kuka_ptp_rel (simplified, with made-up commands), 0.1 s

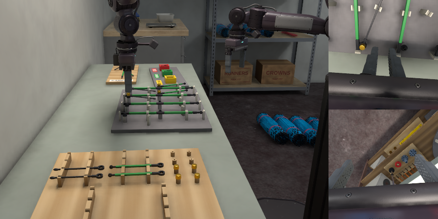R joints -17 5 -15 115 1 -97 14, 352 -149 81, 0 0 -100, 0 100 0, 110. L joints 74 54 -103 80 -62 -5 157, 486 347 83, 0 0 -100, -65 76 0, 18. Torso joints 818. Base. Camera -298 1130 412, 59 -73 -35, -78 -63 0

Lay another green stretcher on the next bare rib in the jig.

R: PTP_REL {A1 0.02, A2 -0.03, A3 0.03, A4 -0.20, A5 -0.01, A6 0.17, A7 -0.03}
L: PTP_REL {A1 -0.82, A2 4.52, A3 -0.22, A4 2.95, A5 1.21, A6 -0.68, A7 -1.90}
SET_torso({t1 1.1})
